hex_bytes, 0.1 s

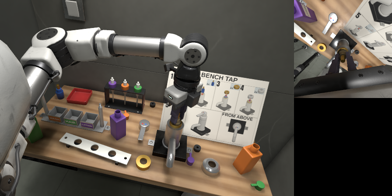R 125 407 426, 0 100 0, 75 0 66, 20. Base. Camera 557, 5 62 78, 100 -8 0

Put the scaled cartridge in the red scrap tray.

7FF8027B5800800800FFB800800800
